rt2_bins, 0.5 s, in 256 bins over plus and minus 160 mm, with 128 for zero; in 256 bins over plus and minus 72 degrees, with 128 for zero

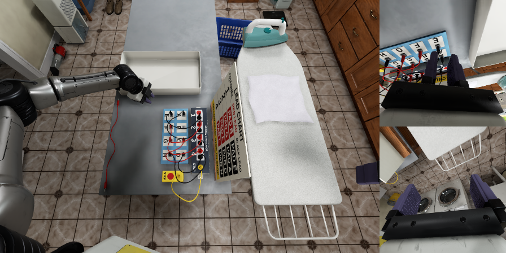R 355 -375 477, 0 0 -100, 0 -100 0, 94. L 547 320 162, 15 -23 -96, 98 -9 17, 21. Head 17 69. Camera 213 17 850, 34 11 -93, 30 -96 0

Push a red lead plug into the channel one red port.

0 128 128 128 128 128 128 0 113 190 129 179 118 100 197 128 128
